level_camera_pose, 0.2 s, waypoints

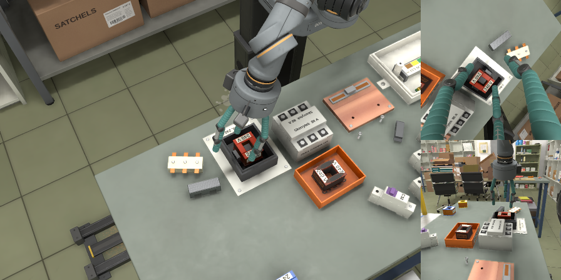R 9 933 546, -25 95 -19, -90 -30 -32, 85. Camera 2072, -5 86 51, 100 5 0
R502733387475595481410470468085

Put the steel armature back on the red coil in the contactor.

R492733374493596472400493501106
